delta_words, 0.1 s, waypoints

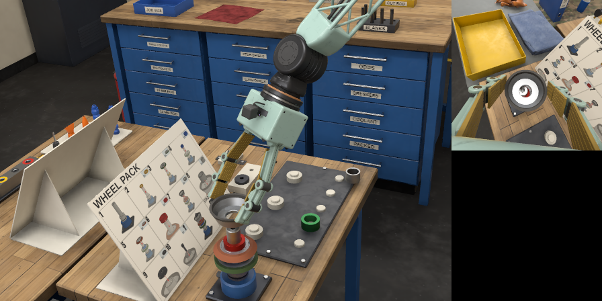R -54 738 1041, -50 82 -29, -52 -1 86, 99. Camera 977, -5 50 86, 100 9 0

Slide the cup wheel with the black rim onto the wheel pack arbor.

R left 2 near 8 tipnear 1 close 12
